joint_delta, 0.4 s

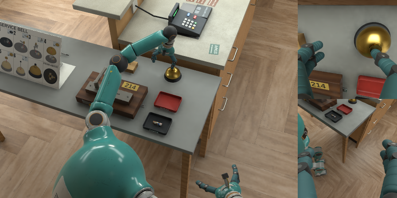R joints 5 92 81 105 -35 93 -124, 344 -323 271, 28 78 -56, 96 -26 11, 126, tips 0 -75 146, 12 74 147, -12 74 147. L joints 129 73 -79 56 -89 111 -46, 607 434 89, -9 14 -99, 54 -82 -17, 92, tips 0 55 145, 12 -54 147, -12 -53 146. Torso joints 303. Base. Camera -147 -720 1520, 30 54 -79, 84 -54 -5

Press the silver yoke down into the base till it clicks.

R500502499500500498499500 L486505500512503488505499t500500500i500500500m500499500 B500500500
